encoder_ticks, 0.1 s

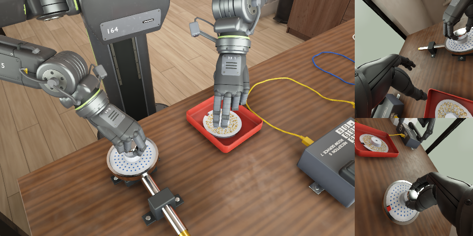R joints 115 54 -121 114 83 -40 26, 515 -162 87, 0 0 -100, 79 61 0, 24, tips 13 21 105, 20 57 105, 5 57 105, -9 36 47, -18 35 43. L joints 111 30 -106 97 86 -52 36, 567 31 152, 0 1 -100, -82 57 0, 70, tips 12 3 105, 20 -80 106, 5 -80 106, -8 -34 56, -18 -33 50. Torso joints 564. Camera 883 -216 538, -63 29 -72, 46 89 -4
3361,2665,669,3348,2996,1589,2349,24,13,21,105,20,57,105,5,57,105,-9,36,47,-18,35,43,3311,2395,843,3147,3029,1461,2457,70,12,3,105,20,-80,106,5,-80,106,-8,-34,56,-18,-33,50,564

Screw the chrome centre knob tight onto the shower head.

3362,2643,669,3395,2818,1501,2682,9,15,35,101,19,50,104,6,50,103,-9,35,47,-18,35,43,3311,2395,843,3147,3030,1460,2457,70,13,2,105,20,-80,106,5,-80,105,-8,-34,56,-17,-33,50,564
